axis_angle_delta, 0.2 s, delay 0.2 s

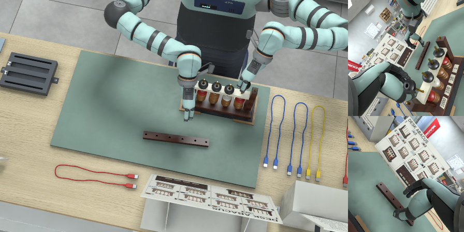R 604 -36 999, 0 0 -100, 99 14 -1, 43, tips 13 12 105, 17 67 105, 4 67 105. L 496 134 1056, 1 0 -100, -92 39 -1, 26, tips 13 -19 104, 19 -57 105, 4 -58 105. Base. Camera 1327 0 2583, -40 -5 -92, -18 98 3

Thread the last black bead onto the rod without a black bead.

right position: 4.9 -1.8 -7.8; rotation: 0.02 -0.16 -0.99 3.7; gripper: 4.2; thumb: 0.0 0.0 0.0; index: 0.0 0.0 0.0; middle: 0.0 0.0 0.0
left position: 0.1 0.0 0.0; rotation: -0.24 0.82 -0.52 0.3; gripper: 1.2; thumb: 0.1 -1.7 -0.5; index: -0.2 1.0 -0.3; middle: 0.0 0.7 -0.2
base: 0.0 0.0 0.0
